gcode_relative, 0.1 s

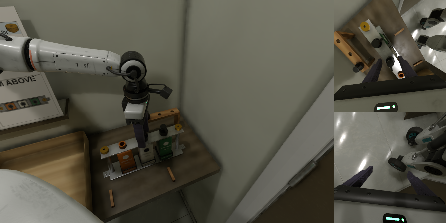R -136 -317 484, 2 35 -94, 89 42 18, 128. L 414 313 944, 0 0 -100, -88 -48 0, 61. Base. Head 32 40. Camera 142 45 1371, 65 41 -64, 53 -85 0

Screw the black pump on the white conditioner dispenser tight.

T2 G91 G1 X-0.4 Y0.1 Z-0.3 A-0.2 B-0.1 C11.5 S61.2
